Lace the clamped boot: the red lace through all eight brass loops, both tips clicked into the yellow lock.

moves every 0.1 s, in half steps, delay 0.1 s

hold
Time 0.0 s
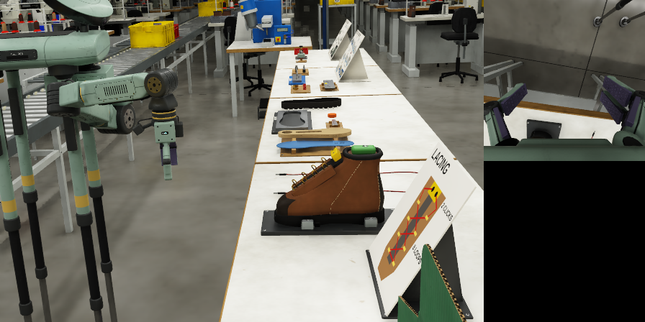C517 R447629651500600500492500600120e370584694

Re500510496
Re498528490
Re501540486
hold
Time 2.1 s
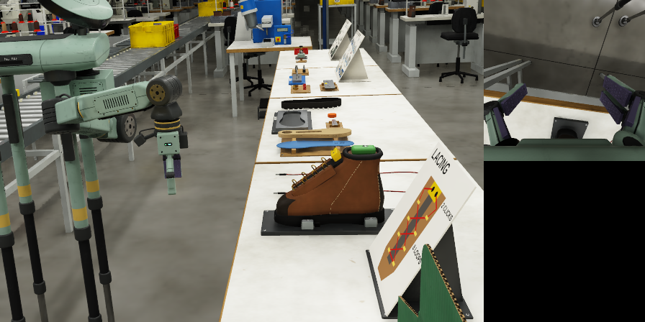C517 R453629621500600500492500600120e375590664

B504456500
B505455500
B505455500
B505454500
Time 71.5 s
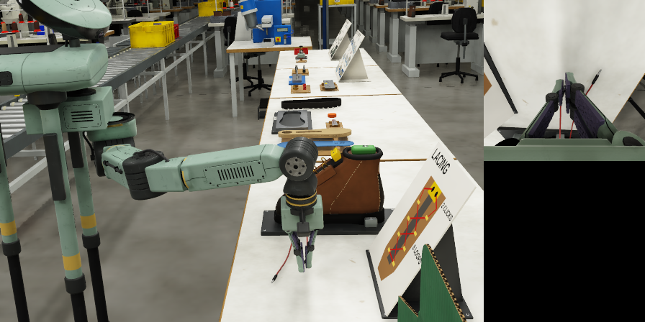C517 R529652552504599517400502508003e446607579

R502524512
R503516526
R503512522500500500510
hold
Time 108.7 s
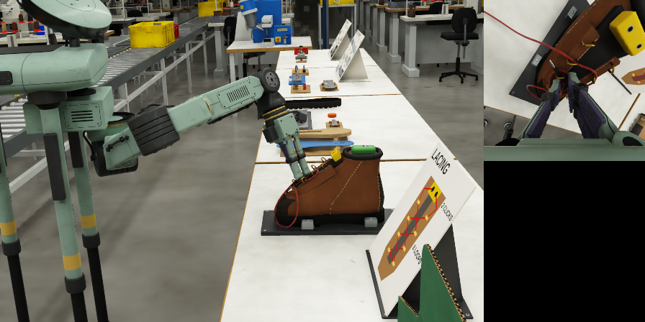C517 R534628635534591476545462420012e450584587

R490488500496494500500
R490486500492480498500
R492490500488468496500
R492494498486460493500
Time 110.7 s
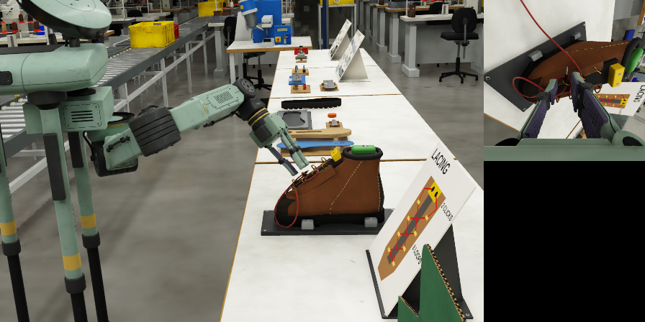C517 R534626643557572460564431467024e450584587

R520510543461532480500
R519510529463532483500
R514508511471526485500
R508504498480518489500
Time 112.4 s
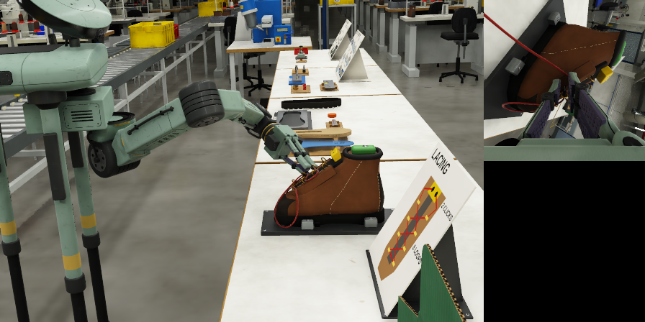C517 R540630647550542424542412479013e475576615

hold
R500500500500500500487
hold
hold
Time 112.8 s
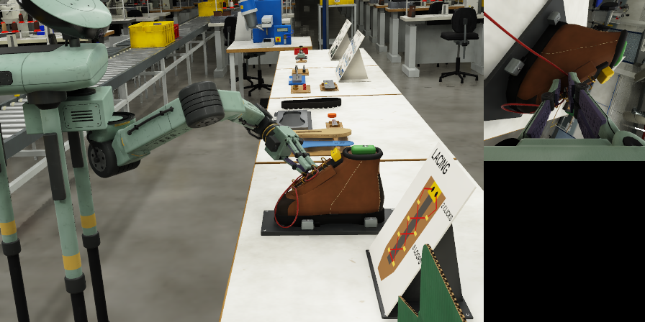C517 R540630647550542424542412479012e475576615

hold
hold
hold
hold
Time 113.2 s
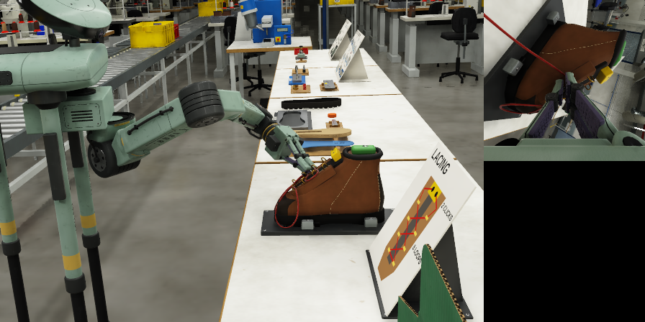C517 R541630647550541424542411479003e475576614

hold
hold
hold
hold
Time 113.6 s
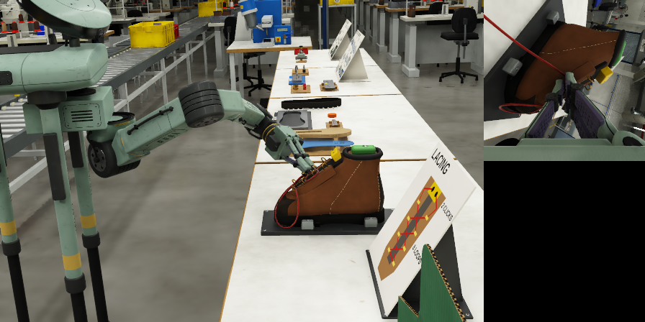C517 R541630646551541424542411480003e475576614

hold
hold
hold
hold
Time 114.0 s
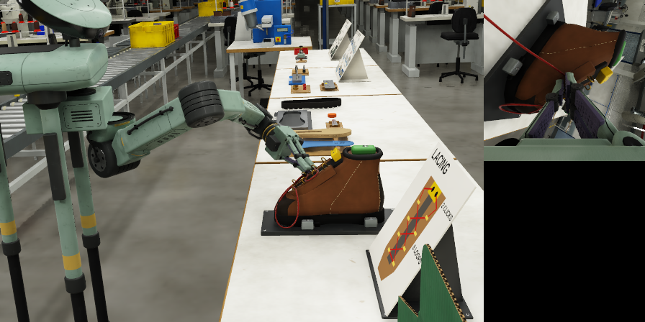C517 R541630646551541424542411480003e475576614

hold
hold
hold
hold
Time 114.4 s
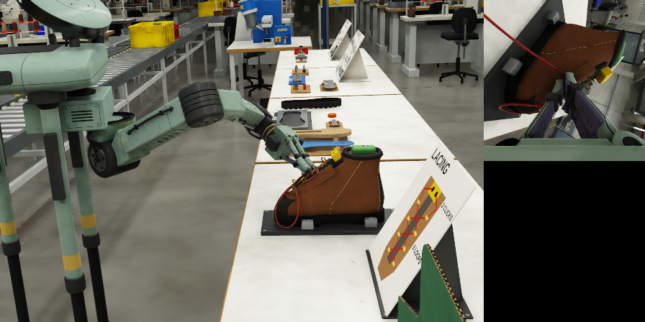C517 R541630646551541424542411480003e475576614

hold
R500502508
R501500514502500502500
R503496530504498508500
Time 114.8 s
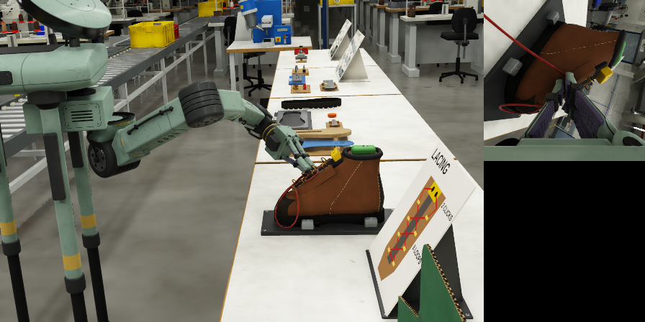C517 R541630647551541424542411480003e475576615

R502496546507494514500
R500502564513488523500
R499510578519480533500
R497522592524472543500e522524513
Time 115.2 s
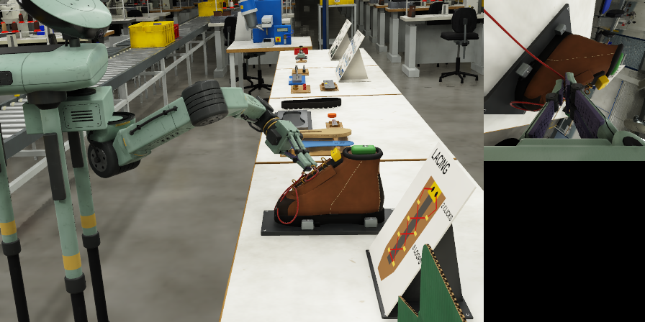C517 R541629655549550429551417478003e478576618

R494530600528470549500e527534515
R494534606530468553500e533540521
R494534606528468551500e537542529
R492538602526470547500
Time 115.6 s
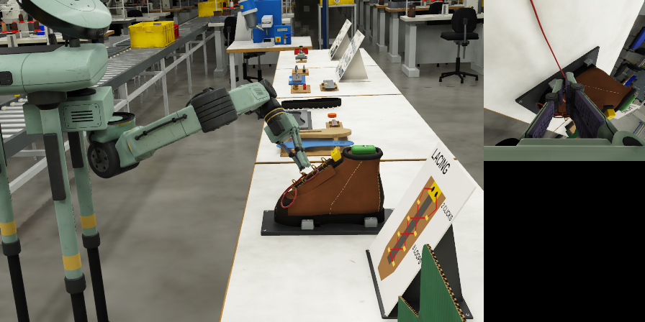C517 R540635676540577450580444479003e483582622

R492542602524474541500
R492546598521478535500e532530551
R494548596517480531500e528518559
R494548594517482529500e528526561
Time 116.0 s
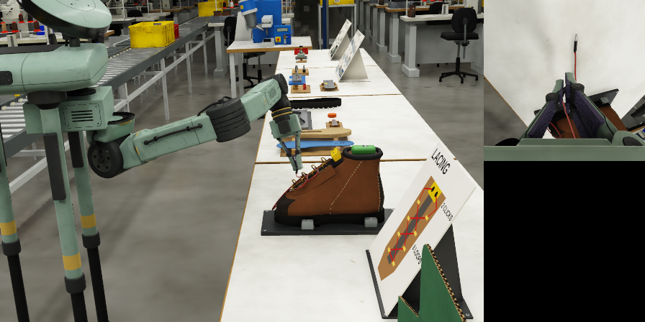C517 R537645700519594471597478491003e492591635

R493548592517482529500
R493544570513486523500
R496538546511488516500
R498528512508494508500
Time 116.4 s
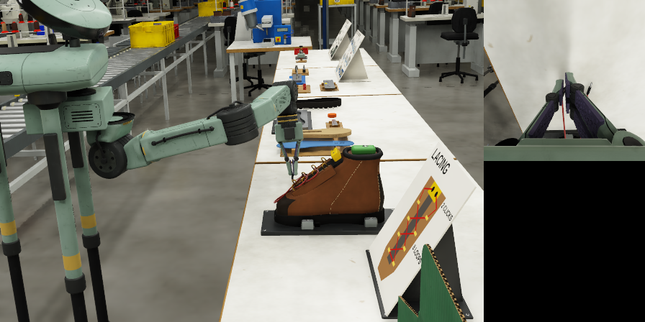C517 R536653715504598481600496500003e496597645

R499520484504498504500
R501514474
R501510480500500500510
R500506490
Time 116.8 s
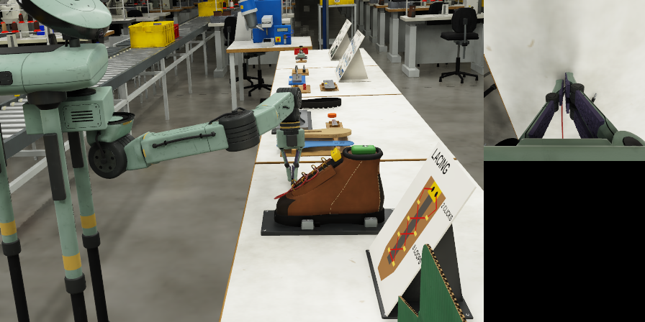C517 R536658714500599484600500503003e496601642

hold
hold
hold
hold
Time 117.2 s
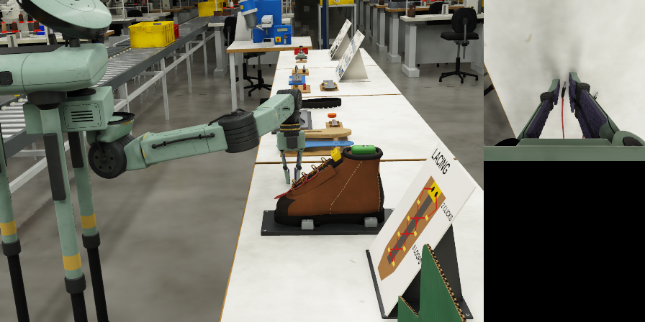C517 R536659713501599484600500503016e496601641

hold
R500494494500500500518
R501488486
R499486470506500500500
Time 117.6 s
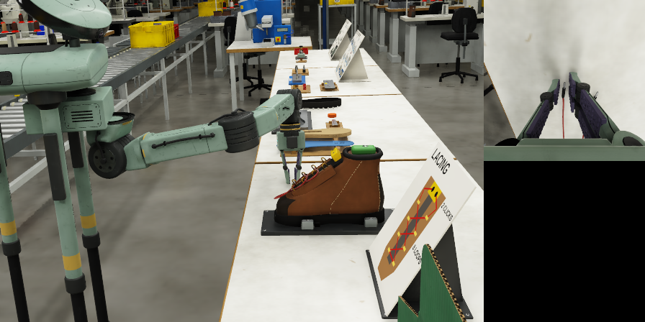C517 R536658713500599484600500503017e496601641

R500488456512500500500
R502496444516500501500
R500500442518500501500
R500502448516500501500
